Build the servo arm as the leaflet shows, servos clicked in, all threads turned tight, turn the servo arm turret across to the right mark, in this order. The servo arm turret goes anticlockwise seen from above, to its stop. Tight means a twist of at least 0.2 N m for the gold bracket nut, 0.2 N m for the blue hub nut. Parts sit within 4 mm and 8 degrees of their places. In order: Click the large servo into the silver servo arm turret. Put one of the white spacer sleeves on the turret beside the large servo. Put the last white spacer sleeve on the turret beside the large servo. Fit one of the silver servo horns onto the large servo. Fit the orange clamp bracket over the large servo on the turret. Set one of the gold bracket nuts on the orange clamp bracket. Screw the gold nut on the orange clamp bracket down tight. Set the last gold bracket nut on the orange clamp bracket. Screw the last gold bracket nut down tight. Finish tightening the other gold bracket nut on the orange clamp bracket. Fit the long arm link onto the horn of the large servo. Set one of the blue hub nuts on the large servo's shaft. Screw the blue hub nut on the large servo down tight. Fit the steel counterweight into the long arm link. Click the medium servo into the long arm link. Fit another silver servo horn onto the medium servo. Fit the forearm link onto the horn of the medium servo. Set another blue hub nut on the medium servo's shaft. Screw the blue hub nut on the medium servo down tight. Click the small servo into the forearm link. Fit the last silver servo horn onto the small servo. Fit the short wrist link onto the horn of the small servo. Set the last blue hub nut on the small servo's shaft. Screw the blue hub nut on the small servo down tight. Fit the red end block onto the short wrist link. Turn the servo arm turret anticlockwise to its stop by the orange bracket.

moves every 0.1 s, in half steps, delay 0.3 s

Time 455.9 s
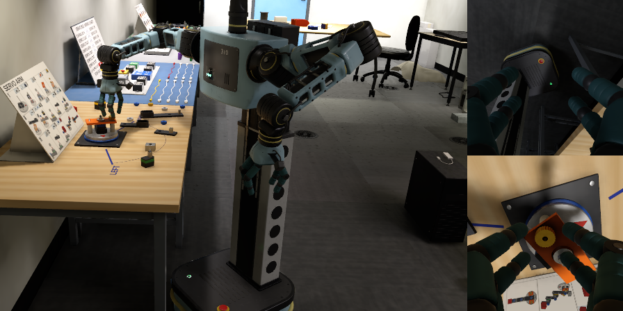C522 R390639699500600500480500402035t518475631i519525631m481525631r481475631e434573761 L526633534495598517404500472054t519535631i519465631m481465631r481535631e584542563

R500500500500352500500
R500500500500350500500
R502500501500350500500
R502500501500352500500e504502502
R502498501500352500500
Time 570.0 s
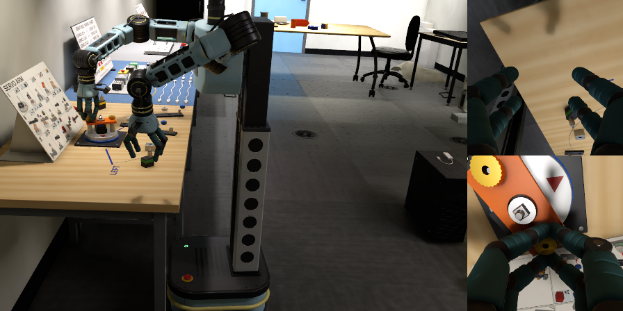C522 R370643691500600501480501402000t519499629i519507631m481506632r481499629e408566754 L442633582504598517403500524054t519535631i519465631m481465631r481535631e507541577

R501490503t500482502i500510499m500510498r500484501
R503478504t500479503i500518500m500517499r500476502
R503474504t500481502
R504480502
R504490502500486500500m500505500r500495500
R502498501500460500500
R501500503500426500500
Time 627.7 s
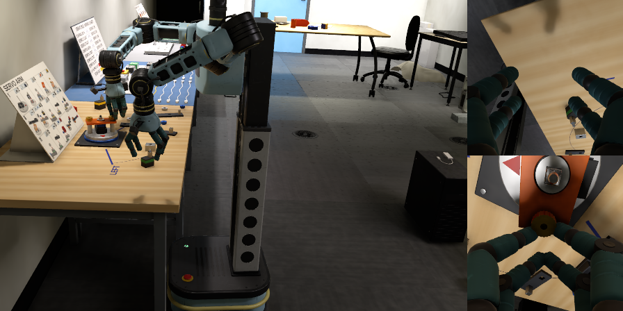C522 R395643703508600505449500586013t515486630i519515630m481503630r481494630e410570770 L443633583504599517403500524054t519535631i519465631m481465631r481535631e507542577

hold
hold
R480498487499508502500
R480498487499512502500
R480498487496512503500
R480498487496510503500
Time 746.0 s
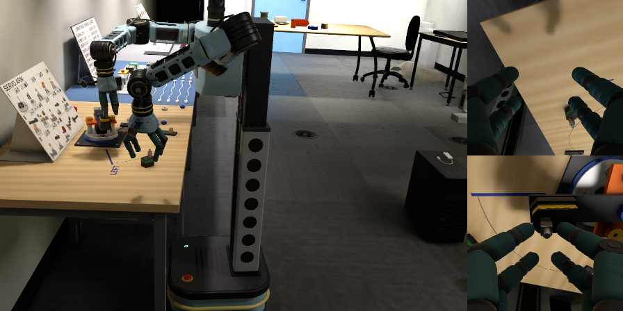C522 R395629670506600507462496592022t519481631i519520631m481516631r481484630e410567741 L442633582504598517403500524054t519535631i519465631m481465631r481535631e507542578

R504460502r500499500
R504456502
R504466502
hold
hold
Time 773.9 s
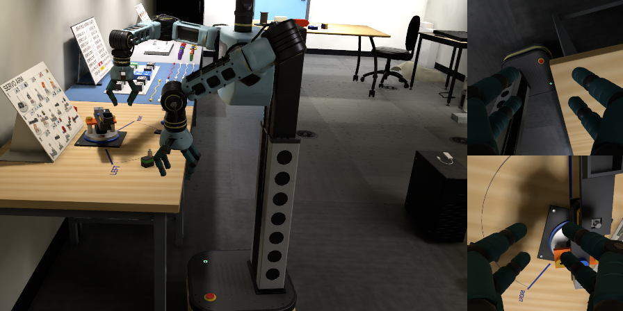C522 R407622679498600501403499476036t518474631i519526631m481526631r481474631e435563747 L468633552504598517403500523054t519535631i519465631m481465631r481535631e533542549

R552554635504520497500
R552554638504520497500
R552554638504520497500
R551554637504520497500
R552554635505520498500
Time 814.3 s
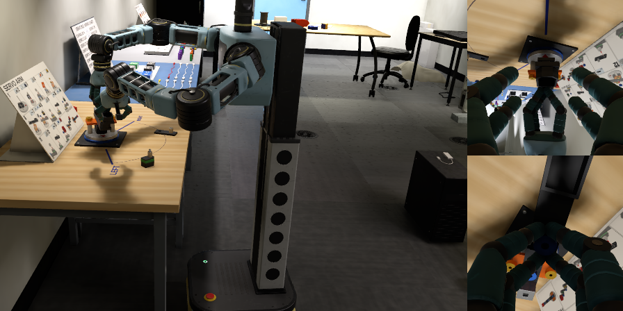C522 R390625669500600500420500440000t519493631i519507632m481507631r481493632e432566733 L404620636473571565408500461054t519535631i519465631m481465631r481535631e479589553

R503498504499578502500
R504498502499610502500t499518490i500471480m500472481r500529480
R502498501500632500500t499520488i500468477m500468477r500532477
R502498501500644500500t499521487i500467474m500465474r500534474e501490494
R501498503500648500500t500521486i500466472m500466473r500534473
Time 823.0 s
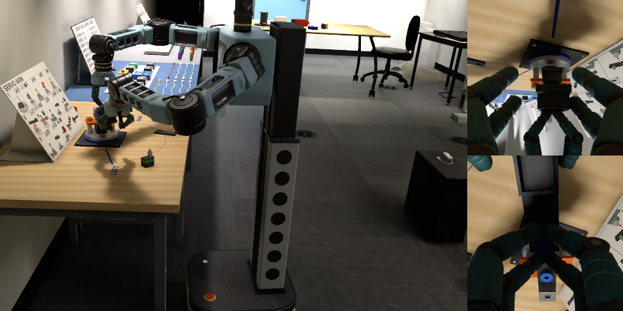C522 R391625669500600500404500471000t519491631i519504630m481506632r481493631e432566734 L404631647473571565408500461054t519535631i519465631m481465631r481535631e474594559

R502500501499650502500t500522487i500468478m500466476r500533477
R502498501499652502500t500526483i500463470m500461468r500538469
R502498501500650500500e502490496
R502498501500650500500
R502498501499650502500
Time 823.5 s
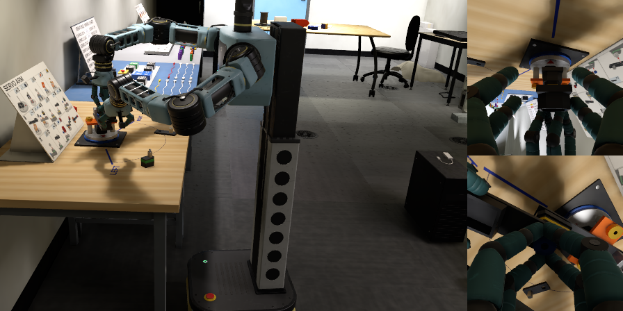C522 R391625669500600500426500567000t519493630i519503631m481505632r481495631e432565734 L404631647473571565408500461054t519535631i519465631m481465631r481535631e474594559

R502498501499650502500 Lr500500501
R502498501499650502500
R502498501498650499500 Lr500499501
R504498502498652499500
R504498502500652500500 Lr500498500
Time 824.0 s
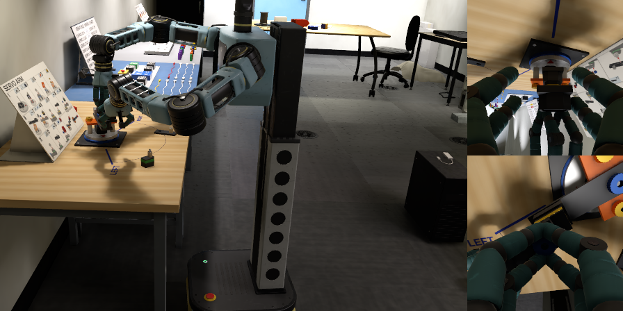C522 R391625669500600500523500597000t519494630i519502630m481505631r481496631e432563734 L404631647473571565408500461054t519535631i519465631m481465631r481536631e474594559

R504498502500650500500
R502498501500650500500e500488491
R502498501500650500500 L504498502
R502498501500650500500
R502498501500650500500
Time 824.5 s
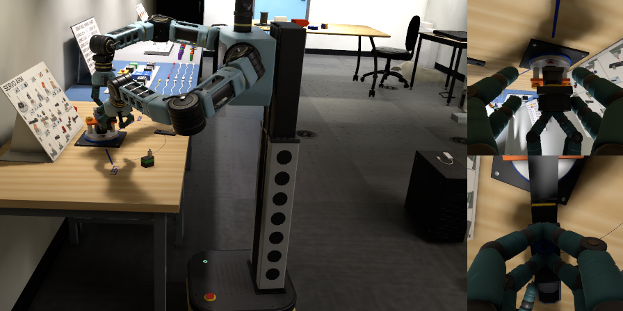C522 R391626669500600500596500528000t519495629i519502631m481505631r481496631e432562734 L404631647473571565408500461054t519535631i519465631m481465631r481535632e474594559

R502500501500650500500 Lr500498499
R504500502500650500500 L504500502
R504498502499650502500t499522486
R504498502499640502500i500464469
R502498501499622502500
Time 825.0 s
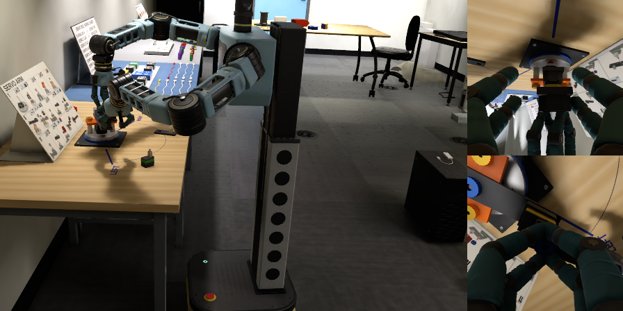C522 R391626669500600500571500430000t519496629i519503631m481505631r481496631e432559733 L404631647473571565408500461054t519535631i519465631m481465631r481535631e474594559

R502498501498590499500e501490494
R502498501498554499500t500522486r500535471
hold
hold
hold
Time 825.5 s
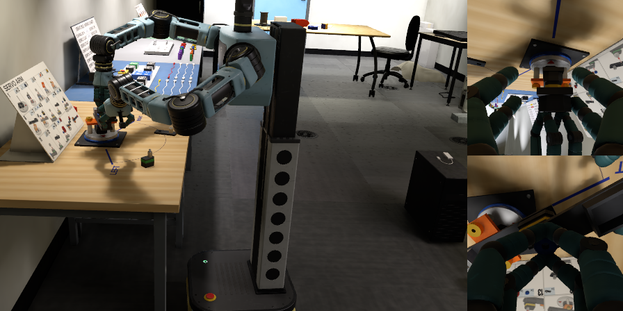C522 R391626669500600500487500401000t519497628i519503631m481504631r481497630e433558732 L404631647473571565408500461054t519535631i519465631m481465631r481535631e474594559

Lr500498500
hold
Rr500533473
hold
Ri500461467 L503498499
hold
Rm500460467 Lr500498501
hold
Rr500531474
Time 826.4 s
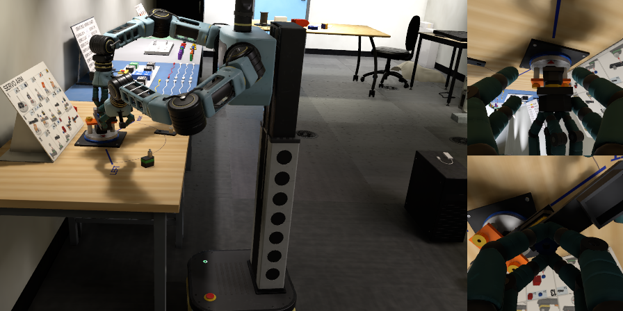C522 R391626669500600500477500403000t519498628i519505632m481506632r481499629e433557732 L404631647473571565408500461054t519535631i519465631m481465631r481535631e474594559

Lr500497500
Rt499520488i500462468m500461468r500530475
Rt500510493i500472479m500471478r500520485
R503498499500496500500t500492501i500498494m500496494r500495499
R503498499500472500500t500478504i500518499m500515498r500476503 Lr500497499
R502500501500442500500t499478505i500522501m500517499r500475504
R502502501500406500500t499483502i500524502r500478503
R503502504500380500500t500494500i500512501r500489501
R504500502502362501500i500504500r500496500 Lr500499500
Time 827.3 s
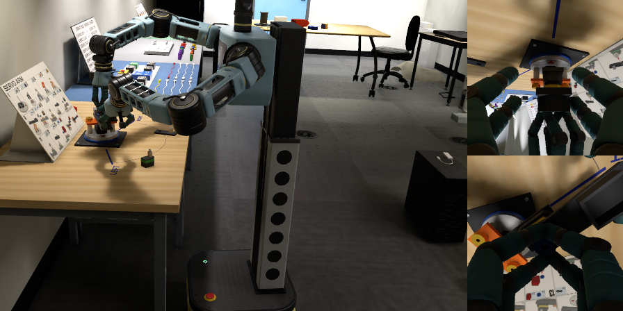C522 R391626669500600500480500402000t519490629i519505629m481510631r481494628e433557732 L404631647473571565408500461054t519535631i519465631m481465631r481534632e474594558

R504498502500356500500
R502498501500354500500i500499500
R502500501500352500500 Lr500500499
R502500501500352500500
R502500501499352502500
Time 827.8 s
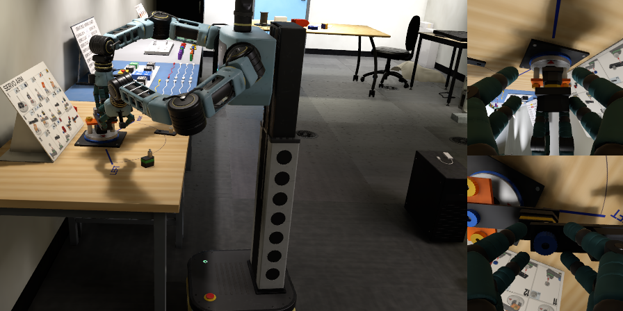C522 R391626669500600500557500418037t519474631i519527631m481526631r481474631e433559733 L404631647473571565408500461054t519535631i519465631m481465631r481534631e474594558

R504500502499352502500 Lr500500501
R504500502500352500500
R504498502502352501500 Lr500500501
R502498501502354501500
R502498501500354500500e501500498
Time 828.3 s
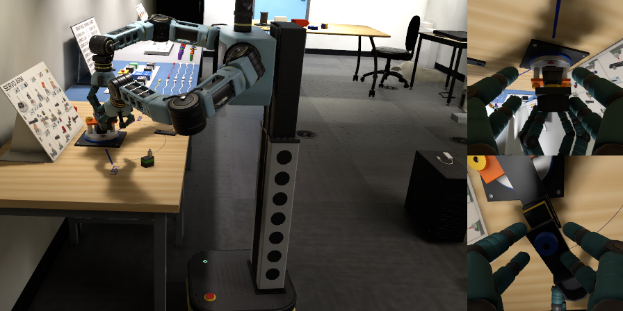C522 R391626669500600500600500508036t519474631i519526631m481526631r481474631e432562734 L404631647473571565408500461054t519535631i519465631m481465631r481535630e474594558

R502500501500356500500
R505498503498370499500
R512498502498392495500
R519498503498430492500
R523498504500464488500
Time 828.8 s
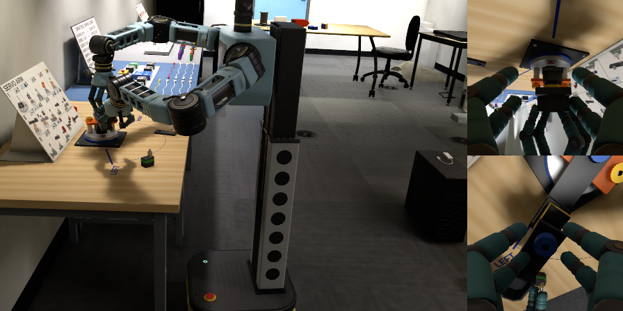C522 R391626669500600500553500585036t519474631i519526631m481526631r481474631e432563733 L404631647473571565408500461054t519535631i519465631m481465631r481535631e474594558

R523498504500488488500
R520496502500498491500
hold
hold
hold
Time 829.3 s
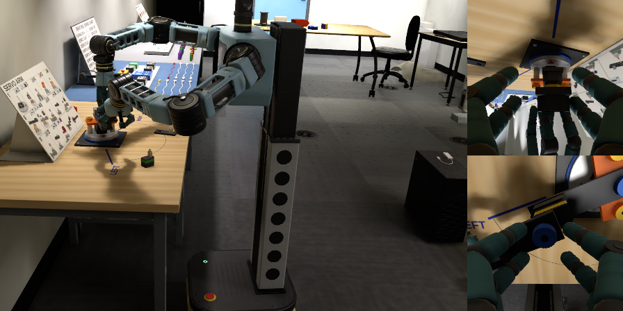C522 R394626669505600500496500600036t519474631i519526631m481526631r481474631e432564734 L404631647473571565408500461054t519535631i519465631m481465631r481535631e474594558

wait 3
R504500502t500505500i500495500m500494500r500505500
hold
Rt500505500i500495500m500494500r500505500
Rt500505500i500495500m500494500r500505500
Rt500505500i500495500m500494500r500505500
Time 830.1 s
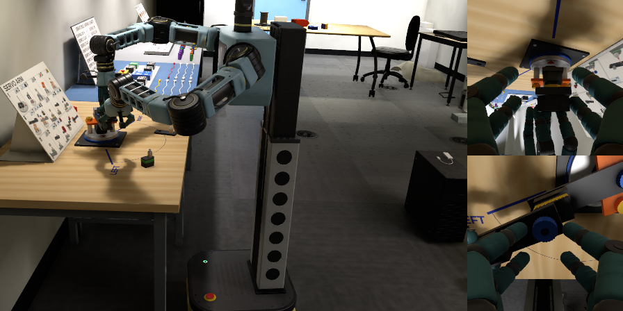C522 R396625669508600500496500600035t519474631i519526631m481526631r481474631e432564734 L404631647473571565408500461054t519535631i519465631m481465631r481535631e474594558

Rt500499500i500495500m500494500r500505500
Rt500499500i500500499m500494500r500505500
Rm500494500r500505500
Ri500501500m500494500r500505500
Rm500494500r500505500
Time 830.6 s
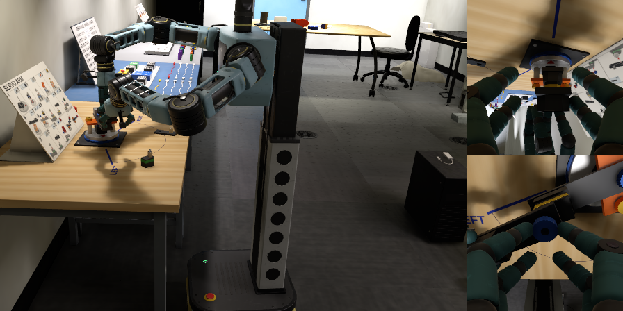C522 R396626669508600500496500600023t519480631i519519632m481515631r481483631e432564734 L404631647473571565408500461054t519535631i519465631m481465631r481535631e474594558

Rm500494500r500505500
Rr500505500
Rr500505500
Rt500502499i500498499m500498499r500502499
Rt500512495i500482493m500482490r500516491
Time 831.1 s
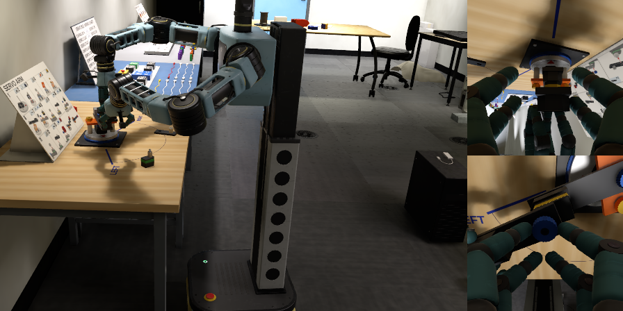C522 R396626669508600500496500600025t519479631i519520631m481507631r481490631e432564734 L404631647473571565408500461054t519535631i519465631m481465631r481535631e474594558

Rt500522490i500467483m500469478r500529480
Rt500527486i500460475m500462469r500537471
Rt500526487i500461476r500536472
R504498500500502500500m500464470
R504500500500508500500 L504500502
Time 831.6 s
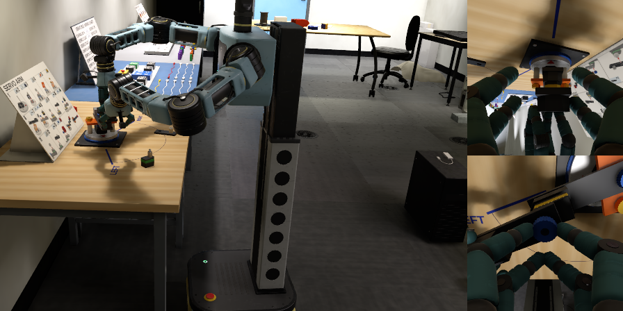C522 R396626669508600501496500600019t519482630i519518630m481504631r481494630e432564734 L404631647473571565408500461054t519535631i519465631m481465631r481535631e474594558

R505500498498516499500 L505500503
R504500497498524499500
R502500496500534500500 L505498503
R503500495500542500500
R501500494500548500500 L505498503
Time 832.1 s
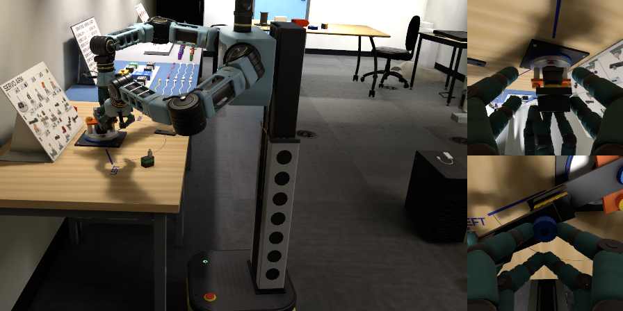C522 R396626669508600500501500600019t519483630i519517630m481503630r481494630e432564734 L404631647473571565408500461054t519535631i519465631m481465631r481535631e474594558

R501500494500550500500
R501500494500542500500
R502500496500528500500 Lr500499499
Lr500498499
hold
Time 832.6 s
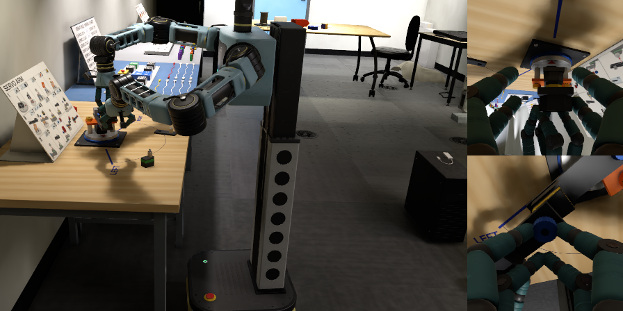C522 R396626668508600498530500595019t518483630i519517630m481503630r481494630e432564734 L405631647473571565408500461054t519535631i519465631m481465631r481536631e475594558

hold
Lr500497500
R502500501498504499500 Lr500496500
R503500499498512499500
R501500498500524500500
R499500497500532500500 L504498500r500495500
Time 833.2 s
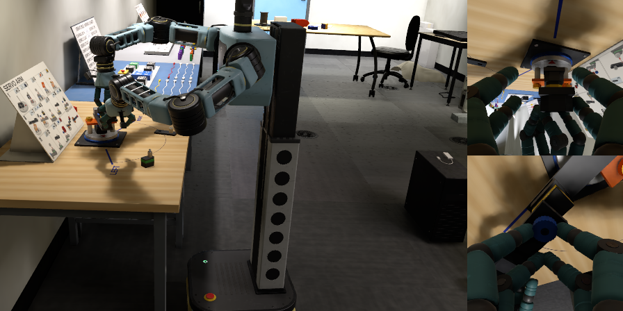C522 R396626667508600497538499593019t518483630i519517630m481503630r481494630e432564734 L405631648473571565408500461054t519535631i519465631m481465631r481537631e474594558

R498500499500534500500
R498500499499526502500
L504500502
Lr500494500
hold
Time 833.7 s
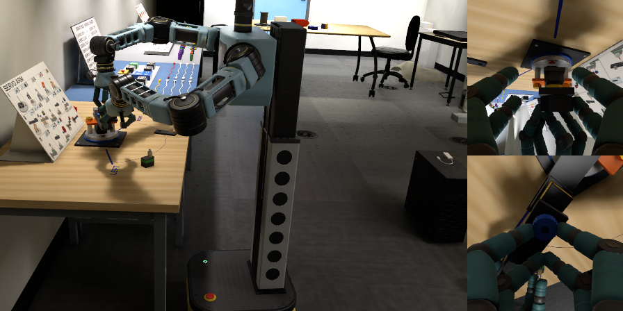C522 R396626666508600496553499585018t518483629i519517630m481503630r481494630e432564734 L405631647473571565408500461054t519535631i519465631m481465631r481537631e475594558

hold
R500500500498514499500 Lr500494499
R498500499498528499500t501525488i499461475
R496500498500540500500 L503498504
R496500498500540500500 L505498503r500494499
R499500497500530500500 L505498503
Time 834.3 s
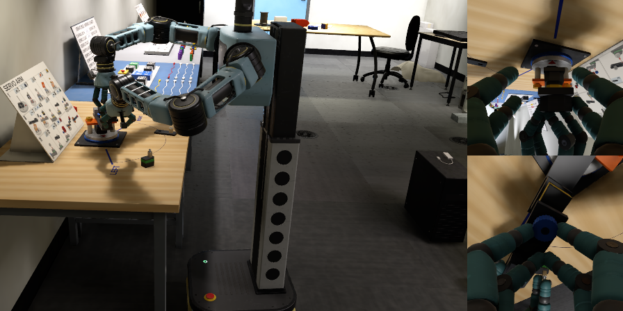C522 R396626666507600495557500582018t518483629i519517630m481503630r481494630e432564734 L405631647473571565408500461054t519535631i519465631m481465631r481536631e475594558

hold
hold
hold
hold
R500500500500508500500 Lr500493500
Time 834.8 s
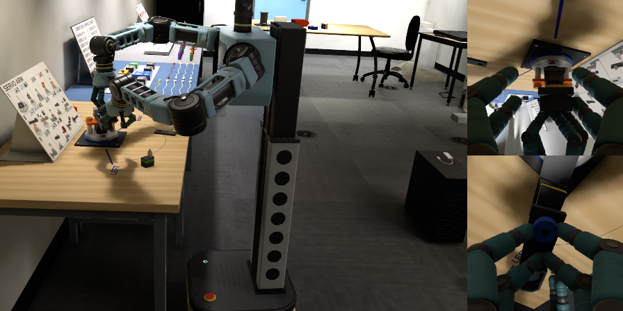C522 R395626666506600494574499567018t518483629i519517630m481503630r481494630e432563734 L405631648473571565408500461054t519535631i519465631m481465631r481536631e475594558

R500500500500514500500i499461475
R500500500499520502500i499461475
R500500500499520502500i499461474 L505498503r500493499
Ri499461474
R500500500498508499500i499461474
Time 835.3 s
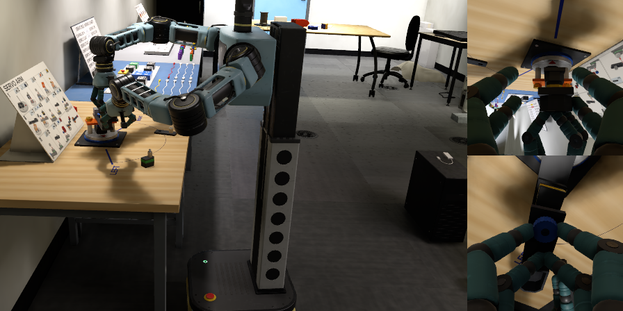C522 R395626665506600494576499565018t518483629i519517630m481503630r481494630e432563734 L405631648473571565408500461054t519535631i519465631m481465631r481536631e475594558

Ri499461474 Lr500492499
Ri499461474
Ri498461474
Ri498461474
R502500501500506500500i498461474 Lr500491499
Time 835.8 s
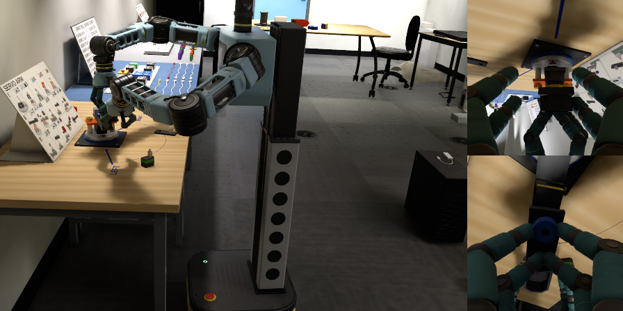C522 R394626665505600493582499558018t518483629i519517630m481503630r481494630e432563734 L405631648473571565408500461054t519535631i519465631m481465631r481536631e475594558

R500500500500514500500i498461474
R498500499499520502500i498461474
R498500499499524502500i498461474 Lr500491499
R498500499499522502500i498461474 L505500503
Ri498461474
Ri498461474
Ri498461474 Lr500490499
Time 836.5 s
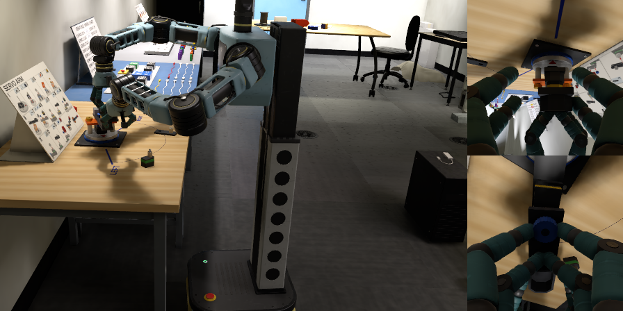C522 R394626665505600493585500552018t518483629i519518630m481503630r481494630e432563734 L405631648473571565408500461054t519535631i519465631m481465631r481536631e475594558

Ri498461474
Ri498461474
R502500501500504500500i498461474
R500500500500512500500t501524489i498461474
R498500499500518500500i498461474
R498500499500518500500i498461474
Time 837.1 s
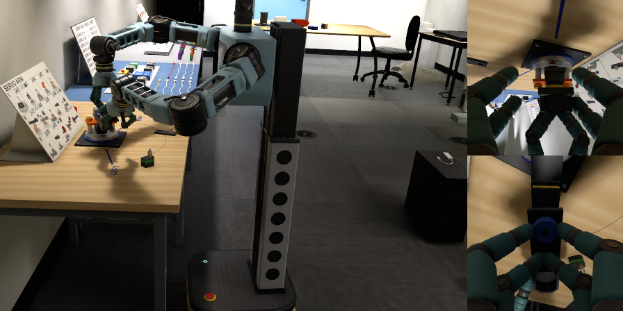C522 R394626665504600493589500546018t518483629i519518630m481503630r481494630e432563734 L406631648472571565408500461054t519535631i519465631m481465631r481536631e475594558

Ri498461474 Lr500489499
Ri498461474
Ri498461474
Ri498461474
Ri498461474
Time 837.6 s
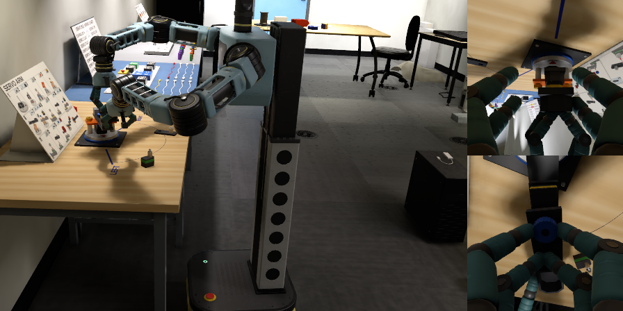C522 R394626665504600493593499538019t518483630i519518630m481503630r481494630e432563734 L406631648472571565408500461054t519535631i519465631m481465631r481536631e475594558

R500498500499506502500i498461474
R500498500499516502500i498461474
R498500499499520502500i498460474
Ri498461474
R500500500i497461474 Lr500489498
Ri497461474
Ri497460474
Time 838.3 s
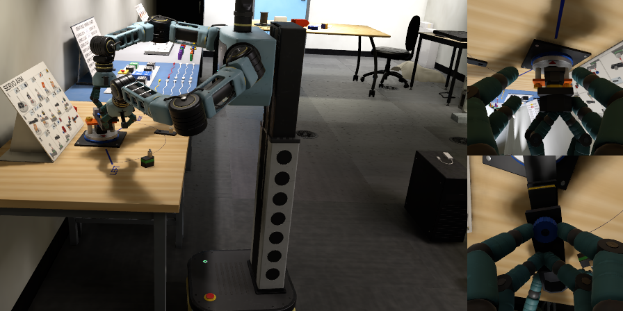C522 R393626665503600493595500531019t518483630i519518630m481503630r481494630e432563734 L405631648472571565408500461054t519535631i519465631m481465631r481535631e475594558

Ri497460474
R500498500498504499500i497460473
R500500500498512499500i497460473
R498500499500520500500i497460473
R498500499500518500500i497460473
Ri497460473 Lr500490499
Ri497460474
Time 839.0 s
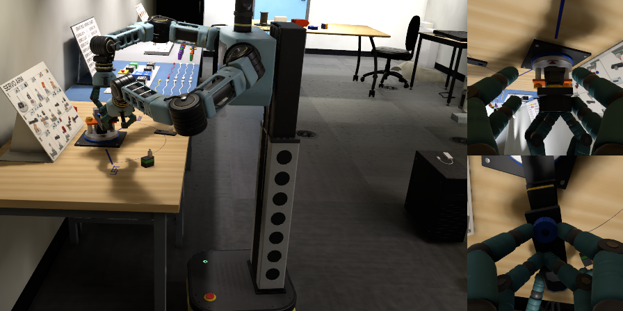C522 R393626665503600492596500529019t518483630i519518630m481503630r481494630e432563734 L405631648472571565408500461054t519535631i519465631m481465631r481535631e475594558

R500500500499504502500i497460474
Ri497460473
Ri497460473
Ri497460473
R501498498500506500500i497460473
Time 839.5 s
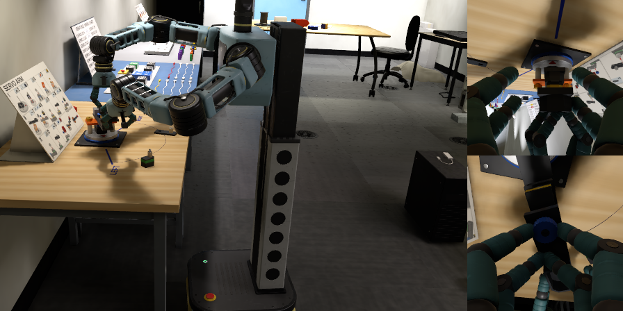C522 R393626665503600492598499521019t518483630i519518630m481503630r481494630e432563734 L405631648472571565408500461054t519535631i519465631m481465631r481535631e475594558

R500498496500514500500i497461473
R500498496500518500500i497461473 L504498502
Ri497461473
R500498496i497461473
Ri497461473
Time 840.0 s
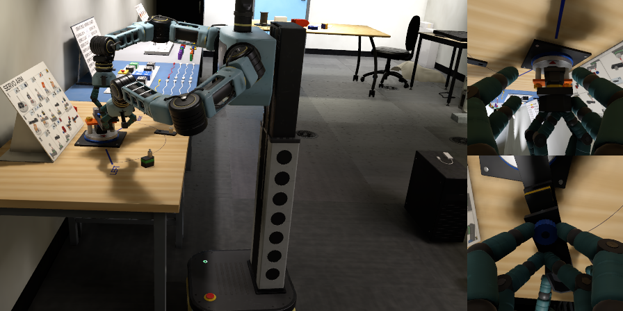C522 R393626665502600492598499518018t519484630i519517630m481503630r481494630e432563734 L406631648472571565408500461054t519535631i519465631m481465631r481535631e475594558

Ri497461473
Ri497461473
Rt500518493i498469482m500471479r500528481
R504500497t500506498i499488496m500489495r500511495
R504500500t500499500i500501500m500501500r500499500e503494504
R504498500t500497500i500503500m500503500r500497500 L502498501r500491499
R504498497t500495500i500504500m500505500r500495500
R503496495t500488501i500509500m500519500r500484500 L498498499
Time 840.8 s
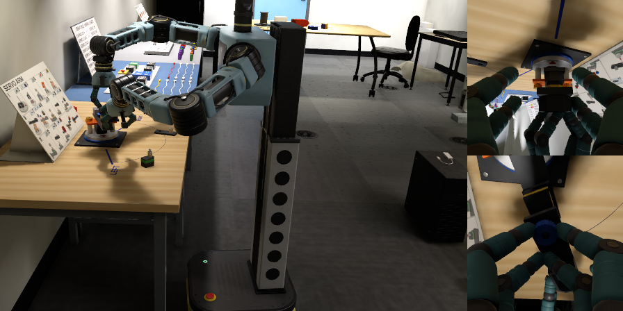C522 R392626665502600492599499512019t519483630i519518630m481504631r481493630e432562734 L405631648472571565408500461054t519535631i519465631m481465631r481535631e475594558

R503496495499498502500t500493501i500509500 L498498499r500496500
R506496497499486502500t500498501i500506500m500514500r500488500 L498498499r500499500
R509498500500470500500i500499500 Lr500501501
R511498504500450500500i500496500 Lr500504501
R511500504500436500500 Lr500506501
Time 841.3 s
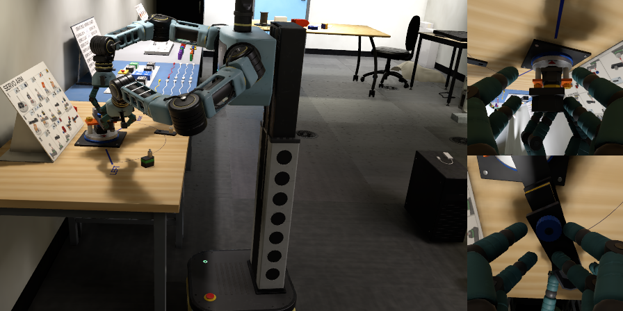C522 R393626665501600492599499512036t519475630i519526631m481515631r481483631e432561734 L405631648473571565408500461054t519535631i519465631m481465631r481528630e475594558

R511500506500436500500 Lr500506500
R509500505500444500500
R507500504500464500500
hold
hold
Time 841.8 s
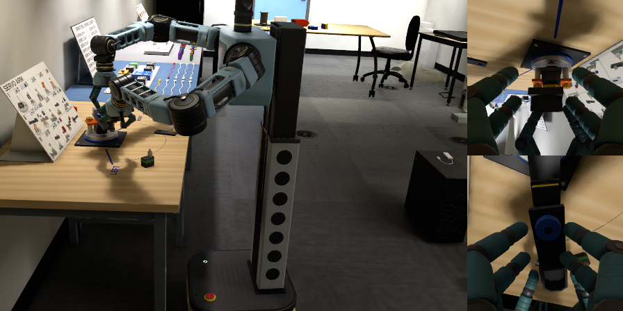C522 R394626665503600493592500539035t519475631i519526631m481525631r481475631e432562734 L405631647473571565408500461054t519535631i519465631m481465631r481532632e475594558

Rt499499500
hold
hold
hold
hold
R504498500
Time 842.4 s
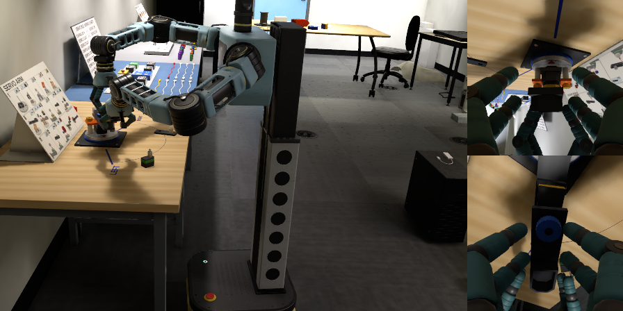C522 R395626665505600493582500557036t518474631i519526631m481525631r481475631e432563734 L405631647473571565408500461054t519535631i519465631m481465631r481535631e475594558

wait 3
Rt500505500i500495500m500494500r500504500
hold
Rt500505500m500494500r500504500
R504498502t500505500i500499500m500494500r500504500
Rt500505500i500501500m500494500r500504500
Rt500505500m500494500r500504500
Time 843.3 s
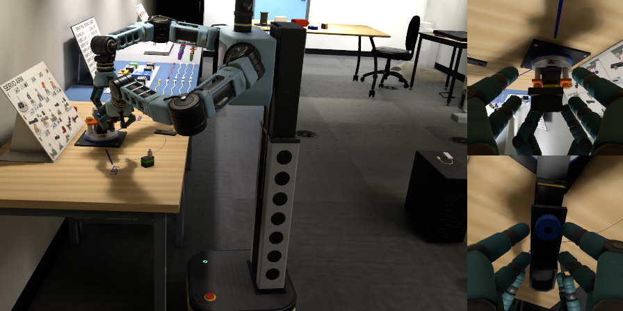C522 R395626665505600493582500557029t518478631i519523631m481521631r481477631e432563734 L405631647473571565408500461054t519535631i519465631m481465631r481535631e475594558

Rt500505500m500494500r500504500
Rt500499500m500494500r500504500
Rm500494500r500504501
Rm500494500r500504501
Rm500495500r500505500
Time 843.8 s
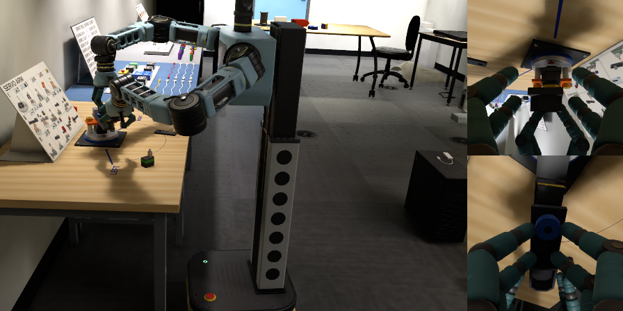C522 R395626665505600493582500557024t518484631i519523631m481513631r481483631e432563734 L405631647473571565408500461054t519535631i519465631m481465631r481535631e475594558

Rr500506500
Rr500506500
Rr500505500
Rt500502500i500498500m500497499r500502499
Rt500512495i500482494m500482490r500516491
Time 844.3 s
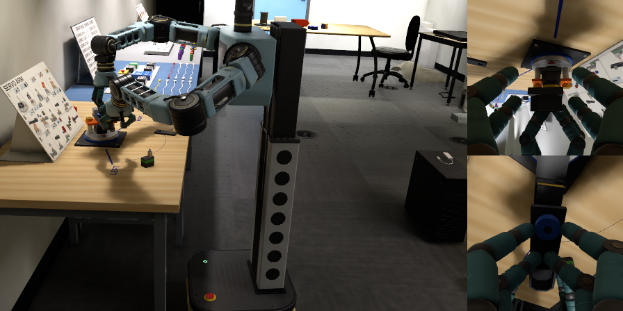C522 R395626665505600493582500557026t518482631i519524631m481505631r481489631e432563734 L405631647473571565408500461054t519535631i519465631m481465631r481535631e475594558

Rt500505500i500495500m500498499r500504499
Rt500505498i500493498m500491496r500509496
Rt500515494i500477491m500477486r500523487
Rt500524487i500463480m500465473r500535474
Rt500526485i500460476m500463469r500538470
R503498504500502500500m500463469
R504498505500508500500t501525487r500537471
R504498505500514500500t501524487 L504498505
R503498504499522502500
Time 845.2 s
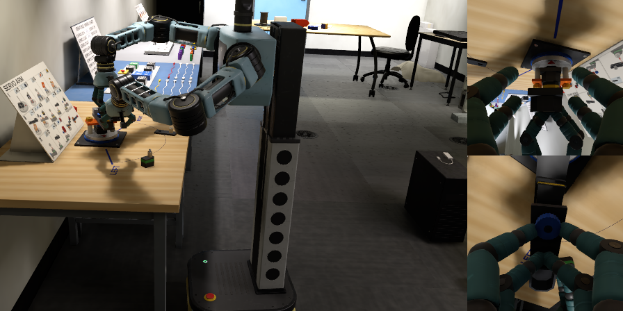C522 R395626665505600493582500557018t518486630i519520631m481503631r481494631e432563734 L405631647473571565408500461054t519535631i519465631m481465631r481535631e475594558

R500498504499528502500 L507498504
R498498504500532500500
R501498503500524500500 L505500503
hold
R504498502
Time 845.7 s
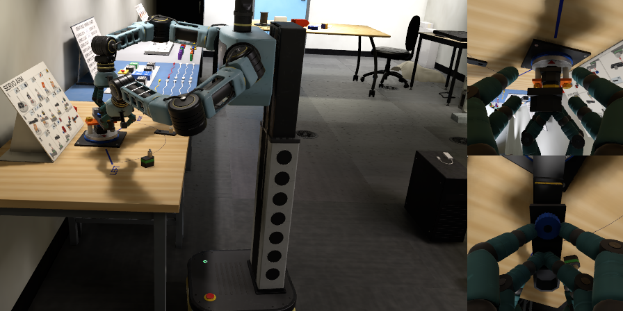C522 R395626665504600493587500549018t518486630i519520630m481503631r481494631e432562735 L405631647473571565408500461054t519535631i519465631m481465631r481535631e475594558

R504498502500504500500
hold
hold
R503498504500508500500
R501498503500512500500
